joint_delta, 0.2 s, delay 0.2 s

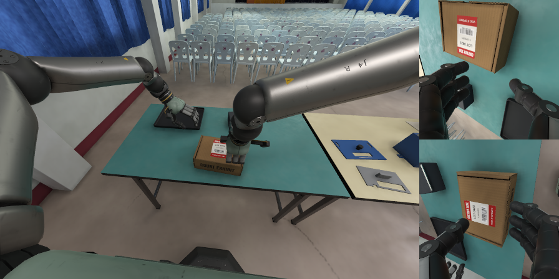R joints 126 16 -114 124 -67 -4 14, 504 -52 204, 44 -1 -90, -90 0 -44, 60, tips 0 -40 145, 23 38 147, 0 38 146, -23 38 147. L joints 114 33 -127 76 -44 47 56, 652 160 196, -1 -53 -85, 2 85 -53, 60, tips 0 40 145, 23 -38 147, 0 -38 147, -23 -38 147. Torso joints 662. Base. Head 6 46. Camera 136 9 630, 69 7 -72, 10 -99 0

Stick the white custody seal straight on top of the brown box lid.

done
